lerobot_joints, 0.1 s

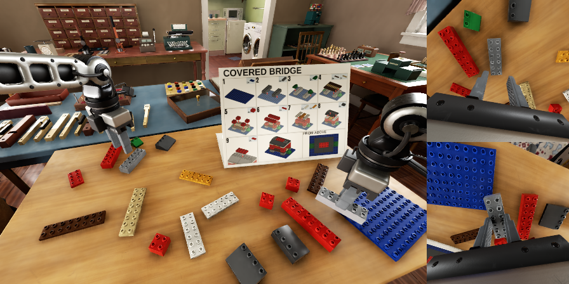R joints 122 102 -119 135 -92 96 2, 264 -371 67, 0 1 -100, -52 85 1, 25. L joints 109 12 -125 58 -57 76 -12, 571 119 89, -1 0 -100, -74 -67 1, 38. Torso joints 303. Base. Camera 123 -24 409, 76 -22 -62, -28 -96 0
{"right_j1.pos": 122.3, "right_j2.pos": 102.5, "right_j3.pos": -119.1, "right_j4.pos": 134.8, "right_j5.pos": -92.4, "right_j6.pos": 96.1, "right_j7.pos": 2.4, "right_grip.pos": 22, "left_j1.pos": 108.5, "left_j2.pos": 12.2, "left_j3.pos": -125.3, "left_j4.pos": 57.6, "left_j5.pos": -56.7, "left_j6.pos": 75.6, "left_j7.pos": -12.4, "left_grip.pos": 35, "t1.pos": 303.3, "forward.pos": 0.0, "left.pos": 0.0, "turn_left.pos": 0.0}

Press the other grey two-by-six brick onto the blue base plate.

{"right_j1.pos": 122.5, "right_j2.pos": 110.4, "right_j3.pos": -115.8, "right_j4.pos": 128.2, "right_j5.pos": -95.4, "right_j6.pos": 100.4, "right_j7.pos": -5.1, "right_grip.pos": 14, "left_j1.pos": 106.1, "left_j2.pos": 9.7, "left_j3.pos": -126.1, "left_j4.pos": 52.5, "left_j5.pos": -56.3, "left_j6.pos": 75.7, "left_j7.pos": -9.4, "left_grip.pos": 35, "t1.pos": 303.5, "forward.pos": 0.2, "left.pos": 0.0, "turn_left.pos": 0.0}
